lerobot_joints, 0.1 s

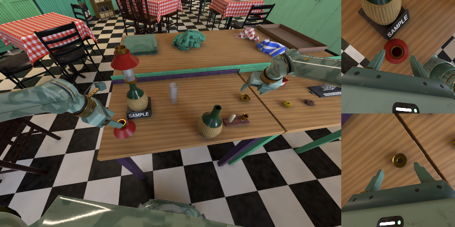R joints 108 39 -117 67 -108 61 -155, 697 -346 93, 39 -6 -92, -17 -99 0, 82. L joints 77 80 -79 133 91 -69 32, 431 276 97, 31 -27 -91, -67 -75 0, 68. Torso joints 241. Camera 183 10 506, 60 8 -80, 13 -99 0
{"right_j1.pos": 108.5, "right_j2.pos": 39.3, "right_j3.pos": -117.3, "right_j4.pos": 67.1, "right_j5.pos": -108.2, "right_j6.pos": 61.0, "right_j7.pos": -154.8, "right_grip.pos": 75, "left_j1.pos": 77.2, "left_j2.pos": 80.0, "left_j3.pos": -79.0, "left_j4.pos": 132.9, "left_j5.pos": 91.0, "left_j6.pos": -69.3, "left_j7.pos": 32.3, "left_grip.pos": 62, "t1.pos": 240.7}

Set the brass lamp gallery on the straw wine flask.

{"right_j1.pos": 104.0, "right_j2.pos": 36.9, "right_j3.pos": -116.1, "right_j4.pos": 61.3, "right_j5.pos": -107.7, "right_j6.pos": 56.7, "right_j7.pos": -155.2, "right_grip.pos": 75, "left_j1.pos": 77.3, "left_j2.pos": 79.9, "left_j3.pos": -79.1, "left_j4.pos": 132.7, "left_j5.pos": 91.1, "left_j6.pos": -69.8, "left_j7.pos": 32.6, "left_grip.pos": 62, "t1.pos": 240.7}
